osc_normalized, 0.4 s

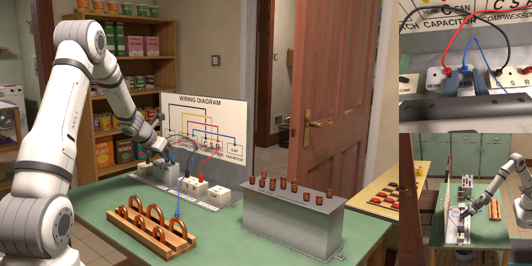R 630 309 924, 71 3 -70, 3 -100 0, 26. Base. Camera -118 -631 1296, 67 70 -23, 72 -69 -1

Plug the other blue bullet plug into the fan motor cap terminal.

[-0.306, -0.063, 0.090, -0.008, 0.242, 0.008, 0.52, 0.000, 0.000, 0.000]
